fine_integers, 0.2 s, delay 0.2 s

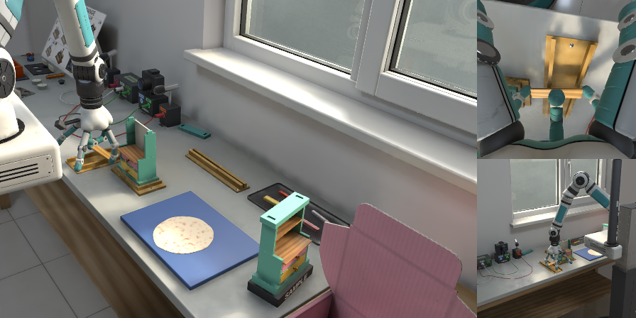R 380 309 806, 0 0 -100, 70 72 0, 118, tips 0 -122 126, 110 -35 131, 36 45 147, 13 -17 94, -53 -20 148. Base. Camera -51 -873 1461, 56 68 -47, 80 -60 7
37961,30883,80586,11826,29096,-23,11781,0,-12162,12571,10965,-3547,13061,3575,4511,14734,1268,-1740,9353,-5295,-1996,14757,0,0,0

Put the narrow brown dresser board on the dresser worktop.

35034,27928,85914,12414,28834,25,10328,0,-12268,12419,11133,-3605,13003,2270,3351,14534,1272,-1745,9326,-3754,-1199,14530,-6,-1,0
